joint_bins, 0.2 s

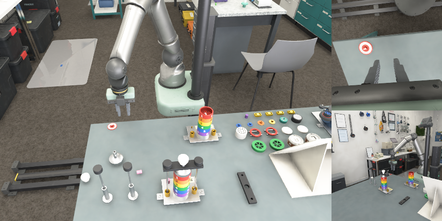R joints -32 17 25 114 -9 51 -27, 298 355 98, 0 0 -100, -100 0 0, 30. Torso joints 437. Camera 188 1133 789, -7 -74 -66, -100 10 0

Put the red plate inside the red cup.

137 142 122 121 122 122 115 69 128
